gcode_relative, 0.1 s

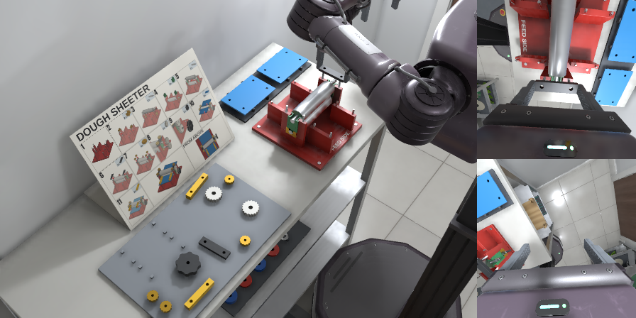R 446 -377 217, 0 0 -100, -33 -94 0, 110. L 433 -115 158, 0 0 -100, 100 0 0, 83. Base. Camera -117 969 1206, 41 -48 -77, -77 -64 0

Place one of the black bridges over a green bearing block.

T2 G91 G1 X0.0 Y0.0 Z0.0 A0.0 B0.0 C0.0 S73.6
